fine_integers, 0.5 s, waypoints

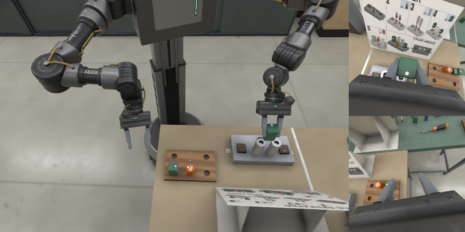R 543 -297 233, 66 -11 -74, -17 -99 0, 62. L 670 183 253, 62 -24 -75, -36 -93 0, 40. Camera 1013 -280 967, -60 16 -79, 30 95 -4
54330,-29706,23295,28666,-2490,11061,6232,66999,18282,25299,27730,-5126,10601,3973

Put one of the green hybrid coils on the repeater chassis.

55887,-23776,15813,29023,-5014,7898,6232,67495,29897,22687,27729,-5108,10632,49
